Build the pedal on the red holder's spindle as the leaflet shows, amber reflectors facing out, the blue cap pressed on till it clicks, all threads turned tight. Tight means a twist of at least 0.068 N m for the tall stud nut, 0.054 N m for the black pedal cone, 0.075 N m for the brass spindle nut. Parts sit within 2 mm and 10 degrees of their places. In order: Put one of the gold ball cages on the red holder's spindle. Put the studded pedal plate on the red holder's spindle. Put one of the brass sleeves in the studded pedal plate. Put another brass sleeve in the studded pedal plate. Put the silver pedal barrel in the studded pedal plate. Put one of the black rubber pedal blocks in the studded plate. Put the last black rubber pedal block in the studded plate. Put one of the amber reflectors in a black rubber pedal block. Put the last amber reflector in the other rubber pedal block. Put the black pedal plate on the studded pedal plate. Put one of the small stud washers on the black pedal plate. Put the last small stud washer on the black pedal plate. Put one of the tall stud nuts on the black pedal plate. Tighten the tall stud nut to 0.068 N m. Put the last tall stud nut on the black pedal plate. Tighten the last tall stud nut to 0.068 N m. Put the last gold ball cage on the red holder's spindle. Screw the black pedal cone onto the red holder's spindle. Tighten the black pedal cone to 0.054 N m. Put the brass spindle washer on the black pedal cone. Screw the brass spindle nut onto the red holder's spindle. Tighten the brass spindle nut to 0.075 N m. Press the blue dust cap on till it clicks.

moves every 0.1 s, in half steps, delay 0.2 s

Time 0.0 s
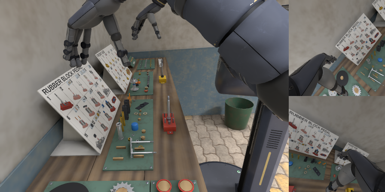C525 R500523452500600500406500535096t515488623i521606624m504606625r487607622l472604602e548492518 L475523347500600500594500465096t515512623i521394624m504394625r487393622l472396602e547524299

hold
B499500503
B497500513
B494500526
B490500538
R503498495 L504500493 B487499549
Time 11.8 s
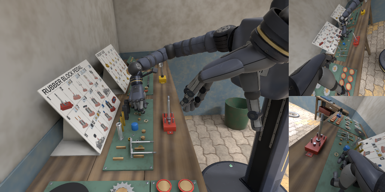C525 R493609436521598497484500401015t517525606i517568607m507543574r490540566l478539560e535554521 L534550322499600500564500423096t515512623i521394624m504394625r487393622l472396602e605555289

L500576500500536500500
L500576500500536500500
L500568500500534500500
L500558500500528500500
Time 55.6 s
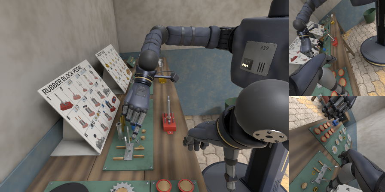C525 R487584370466594501497500400065t515492624i515600625m506544574r490540566l479539560e516524472 L534579322499600500521500402096t515512623i521394624m504394625r487393622l472396602e605565293

Ri500498500
hold
Rt499498499i500498500
Rt500511502i501487501m500499498r500500498l500500498
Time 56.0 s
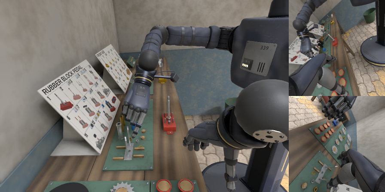C525 R487584370466594501497500400056t515498625i515593626m506544574r490540566l479539560e516524472 L534579322499600500521500402096t515512623i521394624m504394625r487393622l472396602e605565293

Rt500503500i500499500m500499500r500500499l500500499
Rt500512501i500491500m500500498r500500499l500500499
Rt500495499i500507499m500500501r500500501l500500501
Rt500498499
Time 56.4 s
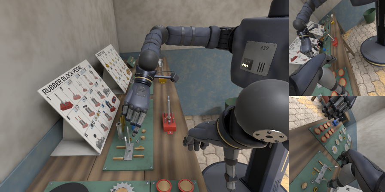C525 R487584370466594501497500400046t515503626i515585626m506543573r490540565l478539559e516524472 L534579322499600500521500402096t515512623i521394624m504394625r487393622l472396602e605565293

hold
Ri500503500
hold
hold
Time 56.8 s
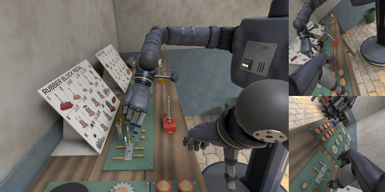C525 R487584370466594501497500400052t515501624i515592626m506543574r490540566l478539560e516524472 L534579322499600500521500402096t515512623i521394624m504394625r487393622l472396602e605565293

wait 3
R494500501500500496500
R487500501500500488500e500500493
R480500502501500479500
R471498501499500471500
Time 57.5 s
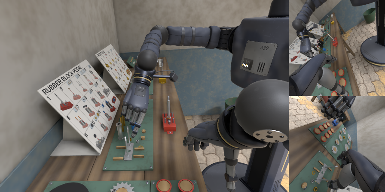C525 R486584371468595501497500400052t515501624i515592626m506543574r490540566l478539560e516524472 L534579322499600500521500402096t515512623i521394624m504394625r487393622l472396602e605565293

R468498501500500467500
R469498500500500467500
R477498500499500476500
R486498500498500485500
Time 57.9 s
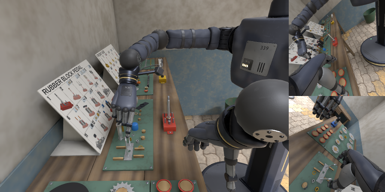C525 R481583371489599501497501400052t515501624i515592626m506543574r490540566l478539560e515529468 L534579323499600500521500402096t515512623i521394624m504394625r487393622l472396602e605565293

R494498501500500493500
hold
hold
hold
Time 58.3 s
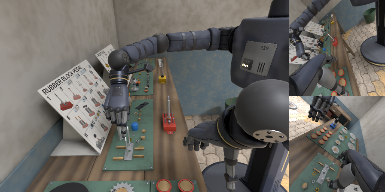C525 R479583371500600500497500400052t515501624i515592626m506543574r490540566l478539560e515533464 L534579322499600500521500402096t515512623i521394624m504394625r487393622l472396602e605565293

hold
R500512500
R500524500
R502534501
R500534500
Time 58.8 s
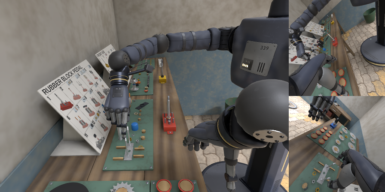C525 R479585371500600500497500400052t515501624i515592626m506543574r490540566l478539560e515533464 L534579322499600500521500402096t515512623i521394624m504394625r487393622l472396602e605565293

R499528502
R500518500
R500508500
R500502500
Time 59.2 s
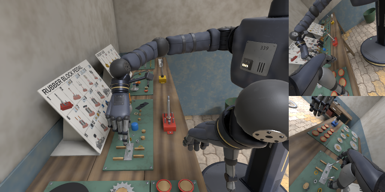C525 R479592371500600500497500400052t515501624i515592626m506543574r490540566l478539560e516538464 L534579322499600500521500402096t515512623i521394624m504394625r487393622l472396602e605565293

hold
Rt500506500i500496500
hold
Rt500506500i500496500
Rt500505500i500496500
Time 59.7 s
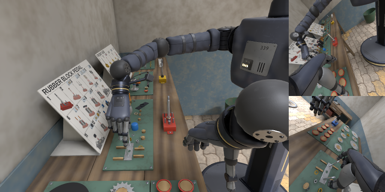C525 R479592371500600500497500400046t515505624i515589626m506543574r490540566l478539560e516538464 L534579322499600500521500402096t515512623i521394624m504394625r487393622l472396602e605565293

Rt500505500i500496500
Rt500505500i500496500
Rt500499500i500496500
Rt500502500i500497500
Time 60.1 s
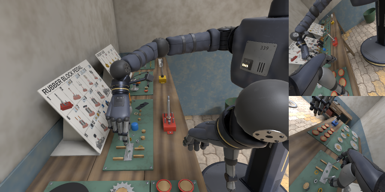C525 R479592371500600500497500400040t515509624i515586626m506543574r490540566l478539560e516538464 L534579322499600500521500402096t515512623i521394624m504394625r487393622l472396602e605565293

Rt500506500i500494500m500500497r500500498l501501498
Rt500508500i500495500r500500497
Rt500508500i500494500m500500497l501500497
Rm500500497r500500497l500500498
Rm500500497r500500497l500500498
Rm500500497l500500498
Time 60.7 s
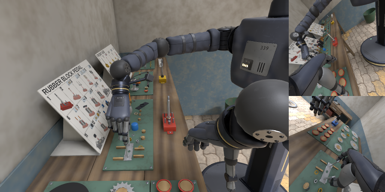C525 R479592371500600500497500400039t515510624i515585626m506543571r490540563l479540558e516538464 L534579322499600500521500402096t515512623i521394624m504394625r487393622l472396602e605565293

Rm500500497r500501497l500501498
Rt500503500i500497500m500500499r500500499l500500499
Rt500499500i500499500m500500502r500500501l500500501
Rt500498500i500502500
Rt500497500i500503500
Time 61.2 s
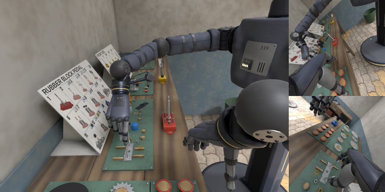C525 R479592371500600500497500400039t515510624i515585626m506543567r490541560l478540554e516538464 L534579322499600500521500402096t515512623i521394624m504394625r487393622l472396602e605565293

Rt500497500i500504500
Ri500502500
Rt500498500i500501500m500500502r500500502l500500502
Rt500498500m500500503l501499502
Rm500500503r500500503l501499503
R499500502m500500503l500500502
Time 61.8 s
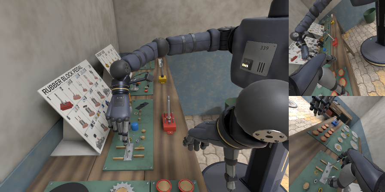C525 R479592371500600500497500400045t515506624i515589626m506543570r490540562l478540556e516538464 L534579322499600500521500402096t515512623i521394624m504394625r487393622l472396602e605565293

R497500501t500504500i500496500r500500503l500500502
hold
Rt500504500i500496500
Rt500504500i500496500
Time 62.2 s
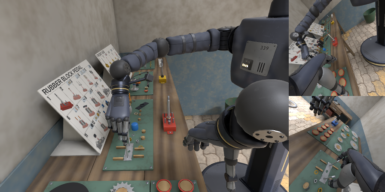C525 R478592371500600500497500400044t515506625i515587626m506543574r490540566l479539559e516538463 L534579322499600500521500402096t515512623i521394624m504394625r487393622l472396602e605565293

Ri500501500
Rt500501500i500499500
Rt500504500i500494500m500500498r500500498l500500498
Rt500505500i500492500m500500497r500500497l501500497
Rm500500497
Rt501506500m500500497r500500497l501500497
Ri501494500m500500497r500500497
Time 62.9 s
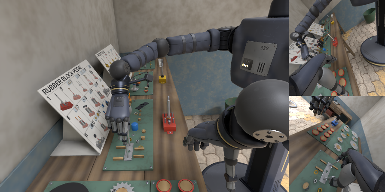C525 R478592371500600500497500400040t515509624i515584626m506543572r490540564l479539558e516538463 L534579322499600500521500402096t515512623i521394624m504394625r487393622l472396602e605565293

Rm500500497l500500498
Rt500506500m500500497r500500497l500501498
R502496501
R502488501m500501498r499501498e498488499
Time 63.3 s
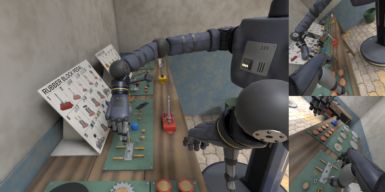C525 R478592371500600500497500400040t515509625i515584626m506543569r491540561l479539555e516538463 L534579322499600500521500402096t515512623i521394624m504394625r487393622l472396602e605565293

R500482500m500501498l500501499e501484503
R502476501e500486504
R504474505e499488506
R507472507r500502499e499486513
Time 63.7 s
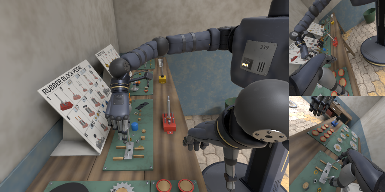C525 R478590371500600500497500400040t515509625i515584626m506544566r490540559l479540554e515536464 L534579322499600500521500402096t515512623i521394624m504394625r487393622l472396602e605565293

R517466515e499476525
R527456529
R537444539
R547436549
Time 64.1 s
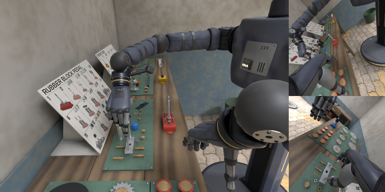C525 R480584373499600500497500400040t515509625i515584626m506545565r490542558l478541553e515532467 L534579322499600500521500402096t515512623i521394624m504394625r487393622l472396602e605565293

R555436556
R559442560e513462577
R563450565e518466577
R565456569e524468579
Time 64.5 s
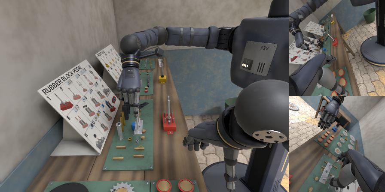C525 R492570384499600500497500400040t515509625i515584626m506545565r490542558l478541553e517523486 L534579322499600500521500402096t515512623i521394624m504394625r487393622l472396602e605565293

R567462570501502498500
R568464568
R565466566
R557470559
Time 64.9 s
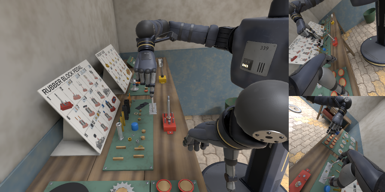C525 R504562397499600500496500400040t515509625i515584626m506545565r490542558l478541553e521518499 L534579322499600500521500402096t515512623i521394624m504394625r487393622l472396602e605566293

R546478547
R533488535
R521500520
R511512509e507498511
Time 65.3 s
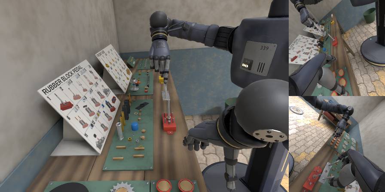C525 R518555411499600500496500400040t515509625i515584626m506545565r490542558l478541553e529517514 L534579323499600500521500402096t515512623i521394624m504394625r487393622l472396602e605565293

R503514502
R500506500501500498500
R500500500
hold
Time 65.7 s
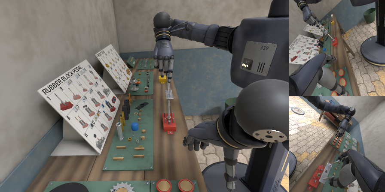C525 R520557413499600500496500400040t515509625i515584626m506545565r490542558l478541553e530516515 L534579322499600500521500402096t515512623i521394624m504394625r487393622l472396602e605565293

hold
hold
hold
hold
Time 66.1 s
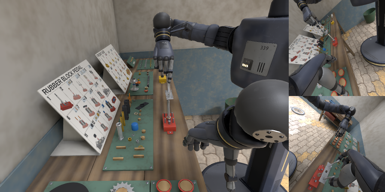C525 R520557413500600500496500400040t515509625i515584626m506545565r490542558l478541553e529517515 L534579322499600500521500402096t515512623i521394624m504394625r487393622l472396602e605565293

R499500502
hold
R499502502
R499504502
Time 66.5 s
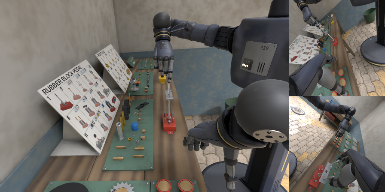C525 R520557413500600500496500400040t515509625i515584626m506545565r490542558l478541553e529517515 L534579322499600500521500402096t515512623i521394624m504394625r487393622l472396602e605565293

R500506500
R500506500
R500506500
R500504500
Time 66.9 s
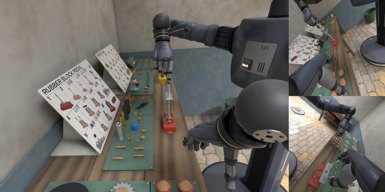C525 R519558413500600501496501400040t515509625i515584626m506545565r490542558l478541553e529517515 L534579322499600500521500402096t515512623i521394624m504394625r487393622l472396602e605565293

hold
hold
hold
hold
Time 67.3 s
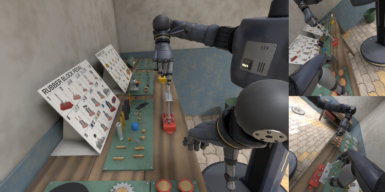C525 R519559413500600501496501400040t515509625i515584626m506545565r490542558l478541553e529518515 L534579322499600500521500402096t515512623i521394624m504394625r487393622l472396602e605565293

hold
R502510501
R502522501499502502500
R502532501
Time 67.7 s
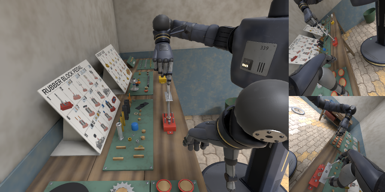C525 R519559413500600500496500400040t515509625i515584626m506545565r490542558l478541553e529518516 L534579322499600500521500402096t515512623i521394624m504394625r487393622l472396602e605565293

R502538501500502500500
R500550500
R500560500
R500562500e497518501
